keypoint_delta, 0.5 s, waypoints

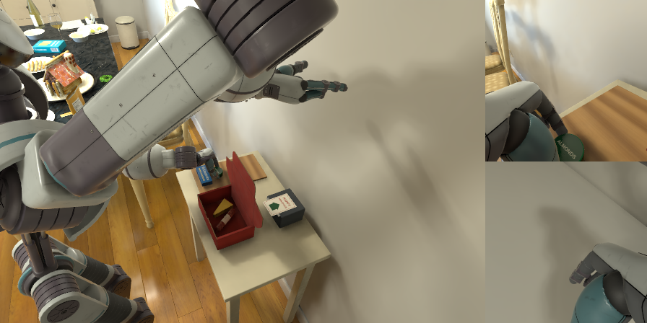R 207 358 695, 85 3 53, 53 0 -85, 83, tips 21 -14 152, 22 125 154, 8 55 93. L -94 981 972, 41 91 4, 6 1 -100, 28, tips 22 -24 153, 22 -92 155, 9 -54 83. Camera 1015, 2 69 73, 100 -3 0

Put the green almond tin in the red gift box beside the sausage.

R500500500503500496498500504t500500500i500504498m500500500 L500451468497500507504500477t501491499i501510499m500499496
